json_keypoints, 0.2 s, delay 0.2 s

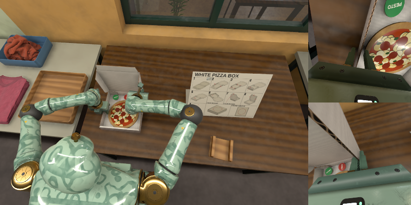R 608 -115 138, 76 -5 -64, -7 -100 0, 3. L 494 122 35, 0 -3 -100, 0 -100 3, 26. Base. Camera 130 -255 997, 43 6 -90, 8 -100 -3
{"right": {"points": [516.4, -108.4, 215.2, 608.7, -103.4, 137.8, 607.1, -125.9, 137.8]}, "left": {"points": [493.9, 126.5, 154.6, 494.0, 99.5, 35.4, 493.9, 145.3, 33.9]}, "base": [0.0, 0.0, 0.000]}

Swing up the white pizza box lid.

{"right": {"points": [517.5, -107.7, 213.3, 609.0, -101.8, 135.0, 607.3, -126.4, 135.0]}, "left": {"points": [493.1, 128.9, 197.8, 494.6, 93.4, 79.4, 492.4, 152.1, 76.4]}}
